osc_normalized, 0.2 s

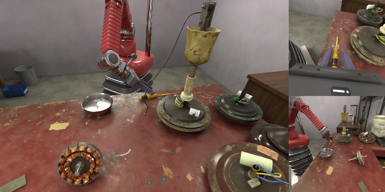R 421 436 55, -55 50 -67, 68 74 0, 40. Camera 1030 728 479, -73 -39 -57, -50 87 4

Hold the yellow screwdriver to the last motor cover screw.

[0.001, -0.008, -0.001, 0.006, 0.001, 0.006, 0.38]
